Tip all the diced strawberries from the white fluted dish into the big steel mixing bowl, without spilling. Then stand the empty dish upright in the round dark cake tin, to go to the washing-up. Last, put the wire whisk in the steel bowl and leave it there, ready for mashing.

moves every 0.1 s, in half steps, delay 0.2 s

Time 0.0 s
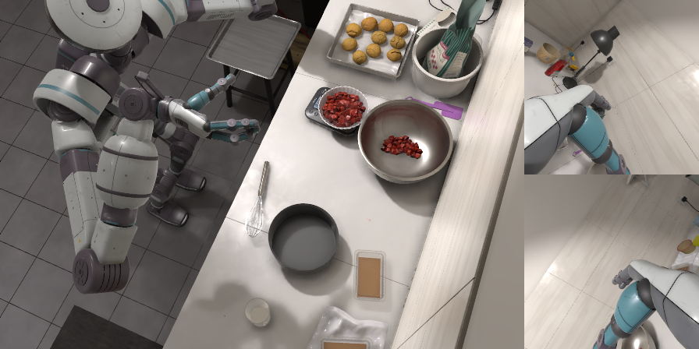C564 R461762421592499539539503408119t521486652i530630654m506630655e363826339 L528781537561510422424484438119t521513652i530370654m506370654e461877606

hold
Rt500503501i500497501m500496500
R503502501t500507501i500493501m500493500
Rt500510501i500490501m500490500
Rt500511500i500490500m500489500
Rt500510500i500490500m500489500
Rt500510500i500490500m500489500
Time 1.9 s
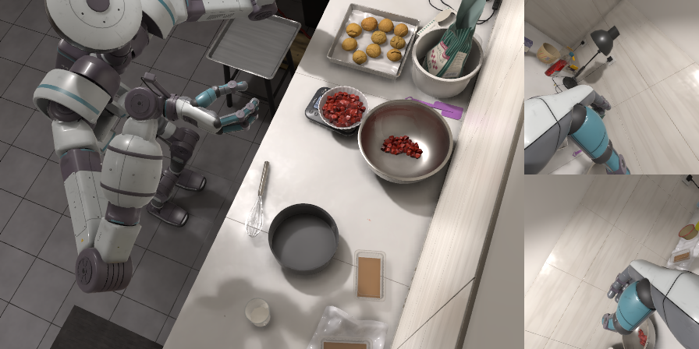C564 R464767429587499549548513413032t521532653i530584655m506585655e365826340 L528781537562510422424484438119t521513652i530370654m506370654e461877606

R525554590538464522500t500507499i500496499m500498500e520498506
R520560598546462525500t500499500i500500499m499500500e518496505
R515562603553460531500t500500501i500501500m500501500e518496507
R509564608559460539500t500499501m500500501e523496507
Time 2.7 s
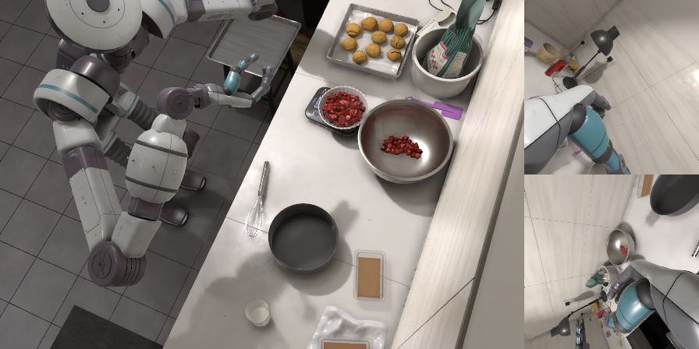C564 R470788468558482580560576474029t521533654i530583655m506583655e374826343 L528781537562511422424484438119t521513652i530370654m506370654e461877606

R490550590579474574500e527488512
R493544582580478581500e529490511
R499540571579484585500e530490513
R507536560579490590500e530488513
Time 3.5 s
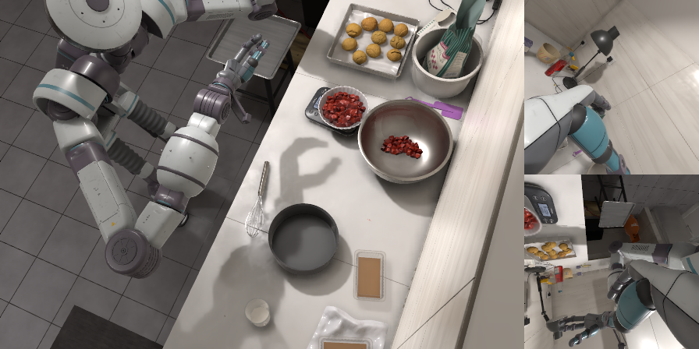C564 R471806498573467559465557575029t522534654i530583655m506582655e386822348 L528781537562511422424484438119t521513652i530370654m506370654e461877606

R552552508574512596500e530504517
R556560499570516594500e526504515
R561564488567520586500e524500514
R561574479563524582500e524494515
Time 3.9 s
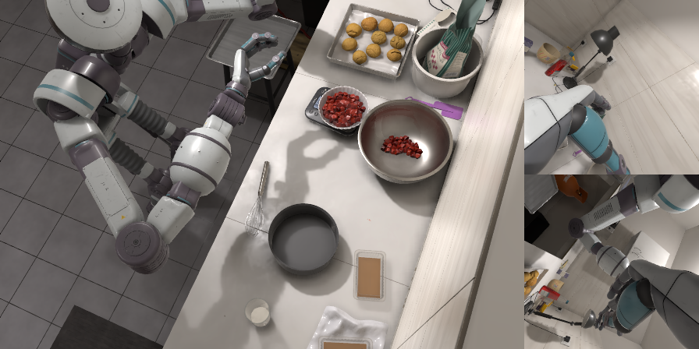C564 R481816500590497544456483588029t522534654i530583655m506582655e392820351 L529781537562511422424484438119t521513652i530370654m506370654e461877606

R561578471559528574500e520492511
R554582465554530568500e518490512
R550582460549532561500e519488513
R546582456544534555500e518488512
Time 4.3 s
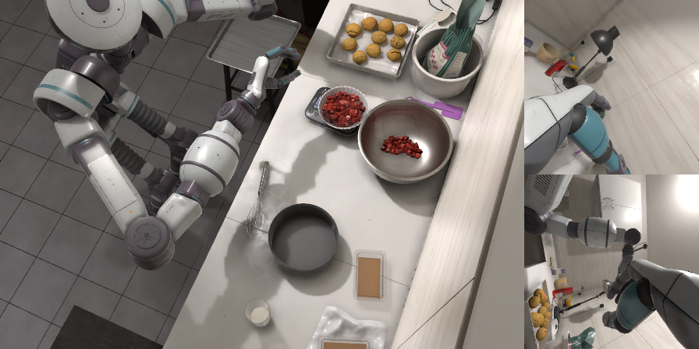C564 R493832496588531535495432573029t522534654i530583655m506582655e396819354 L529781537562511422424484438119t521513652i530370654m506370654e461877606

R540578456539534548500e518488512
R533572457533532540500e516488511
R527564457528530534500e512488508
R520558461523526527500e510492507
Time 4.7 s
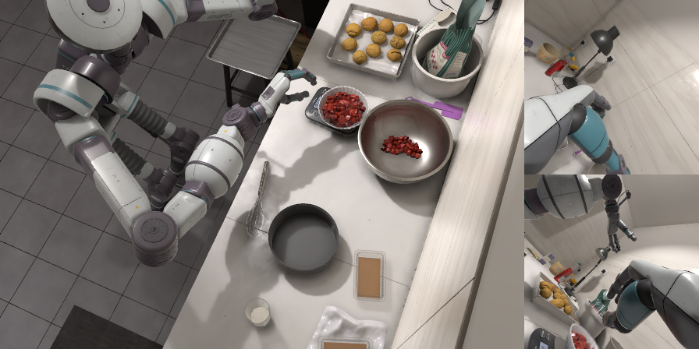C564 R503851486579554529540419543029t522534654i530583655m506582655e400818357 L529781537562511422424484438119t521513652i530370654m506370654e461877606

R514548468516522521500e509492505
R509536476512518517500e510492507
R506524484508512512500e506496504
R504512489e503492503
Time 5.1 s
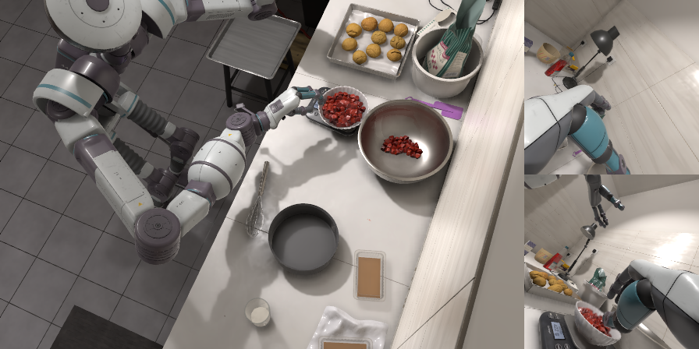C564 R506860479574562526557422526029t522534654i530583655m506582655e402817358 L528781537562511422424484438119t521513652i530370654m506370654e461877606

R500504496501504502500
hold
hold
hold
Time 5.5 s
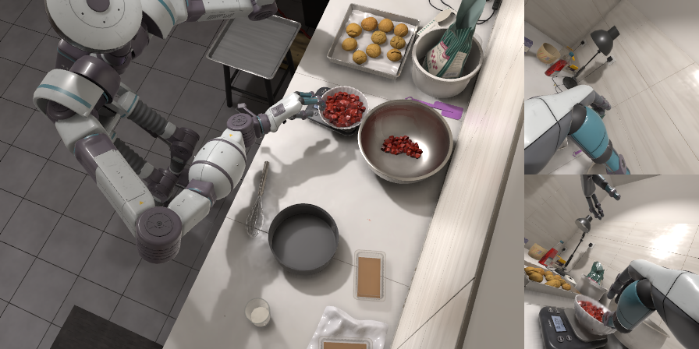C564 R506863478573564525561423521029t522534654i530583655m506582655e402816359 L528781537561511422424484438119t521513652i530370654m506370654e461877606

R507514501
R512528503
R518544507e513534510
R524552509500498500500e518534516
R522554510e518534516
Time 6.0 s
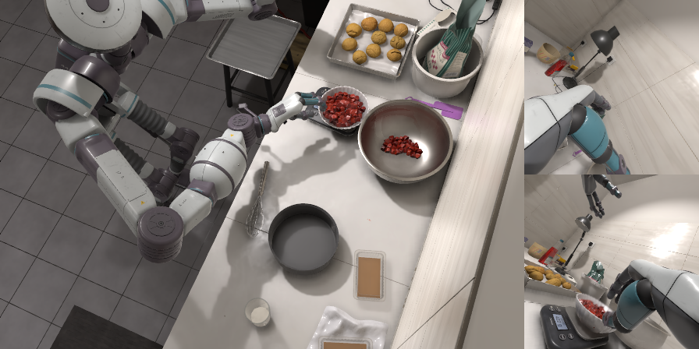C564 R507865478573564525561423521029t522534654i530583655m506582655e403819359 L528781537562510422424484438119t521513652i530370654m506370654e461877606

R518544507
R512530503
R508518503
hold
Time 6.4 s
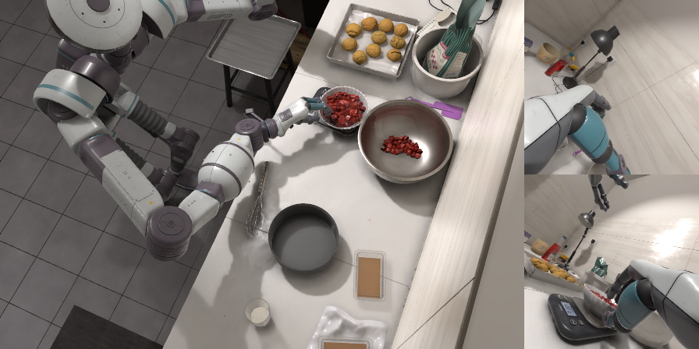C564 R512875480572564525561424521029t522534654i530583655m506582655e407825362 L529781537561511422424484438119t521513652i530370654m506370654e461877606

hold
R500500500
hold
hold
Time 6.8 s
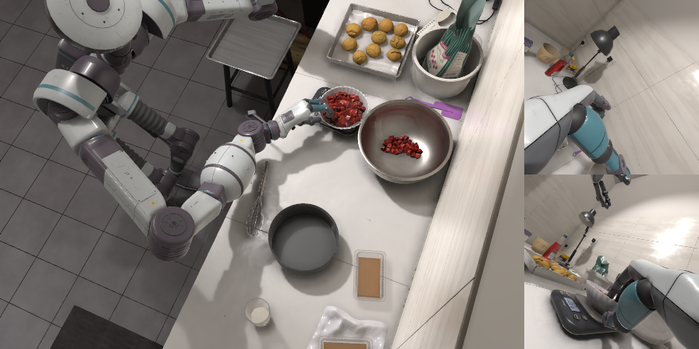C564 R513878480572564525561423521029t522534654i530583655m506582655e407828363 L528781537561511422424484438119t521513652i530370654m506370654e461877606

Rt500504500i500496500m500496500
Rt500506500i500495500m500495500
Ri500495500m500495500
Rt500505500i500495500m500495500
Rt500505500i500495500m500495500
Rt500505500i500495500m500495500
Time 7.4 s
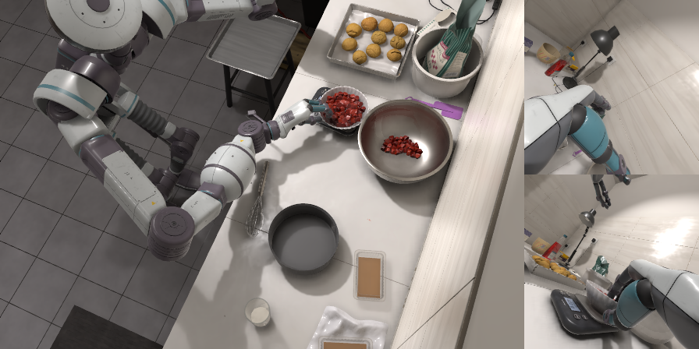C564 R513878480572564525561423521019t522539654i530578655m506578655e407828363 L528781537561510422424484438119t521513652i530370654m506370654e461877606

Rt500505500i500494500m500494500
Rt500505500i500494500m500495500
Rt499505500i500494500m500494500
Rt500501500m500497500
